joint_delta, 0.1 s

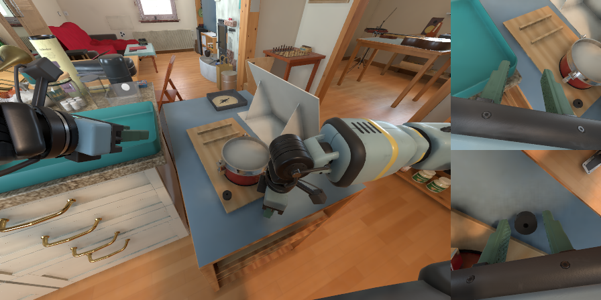R joints 124 44 -102 125 -95 81 -161, 411 -165 28, 0 0 -100, -89 45 0, 44. L joints 151 59 -103 135 -119 55 65, 517 158 249, 73 -36 -58, -44 -90 0, 43. Torso joints 331. Base. Head -8 44. Camera 220 -11 456, 72 -9 -69, -13 -99 0

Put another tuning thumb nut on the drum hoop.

R500500500500500500500460 B500500500
